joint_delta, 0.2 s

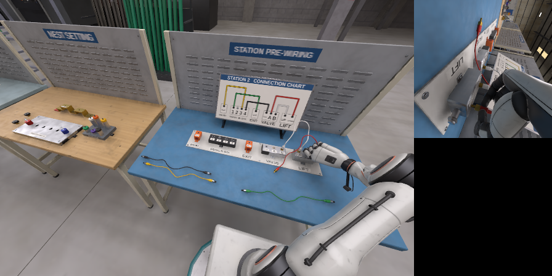R joints 43 52 84 -73 -82 -1, 740 -297 84, 89 -4 -45, 7 100 4, 0, tips 24 52 154, 26 80 156, 9 64 87, -14 62 78, -32 60 71. Torso joints 572. Base. Camera 19 176 780, 67 19 -72, 27 -96 0

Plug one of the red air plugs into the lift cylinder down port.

R502511484501487529500t504513494i502489494m500500501r500501499l501500501 B500500500
